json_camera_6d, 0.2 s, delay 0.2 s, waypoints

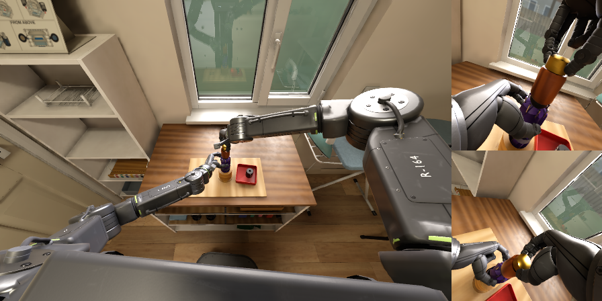R -1 -17 644, 1 62 78, -37 -72 58, 22, tips 11 21 104, 20 55 105, 5 55 105, -8 33 49, -18 33 44. L -8 46 725, 80 4 60, 39 73 -56, 40, tips 12 -11 104, 20 -63 105, 5 -63 105, -9 -36 47, -18 -35 42. Base. Head 5 52. Camera 763, 0 -62 -79
{"right": {"position": [-0.001, -0.017, 0.644], "rotation": [-0.928, 0.294, -0.228, -0.372, -0.724, 0.581], "gripper": 0.022, "thumb": [0.011, 0.021, 0.104], "index": [0.020, 0.055, 0.105], "middle": [0.005, 0.055, 0.105], "ring": [-0.008, 0.033, 0.049], "little": [-0.018, 0.033, 0.044]}, "left": {"position": [-0.008, 0.046, 0.725], "rotation": [0.458, -0.687, -0.564, 0.394, 0.726, -0.564], "gripper": 0.040, "thumb": [0.012, -0.011, 0.104], "index": [0.020, -0.063, 0.105], "middle": [0.005, -0.063, 0.105], "ring": [-0.009, -0.036, 0.047], "little": [-0.018, -0.035, 0.042]}, "base": [0.000, 0.000, 0.000], "head": [0.080, 0.906]}

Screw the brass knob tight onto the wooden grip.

{"right": {"position": [-0.002, -0.018, 0.645], "rotation": [-0.998, -0.051, 0.039, 0.065, -0.789, 0.611], "gripper": 0.007, "thumb": [0.014, 0.034, 0.101], "index": [0.019, 0.049, 0.104], "middle": [0.005, 0.049, 0.103], "ring": [-0.008, 0.033, 0.049], "little": [-0.017, 0.033, 0.045]}, "left": {"position": [-0.008, 0.046, 0.726], "rotation": [0.466, -0.691, -0.552, 0.395, 0.721, -0.569], "gripper": 0.026, "thumb": [0.015, -0.042, 0.097], "index": [0.018, -0.049, 0.102], "middle": [0.004, -0.049, 0.101], "ring": [-0.009, -0.036, 0.046], "little": [-0.018, -0.034, 0.043]}, "base": [0.000, -0.001, -0.001], "head": [0.079, 0.906]}
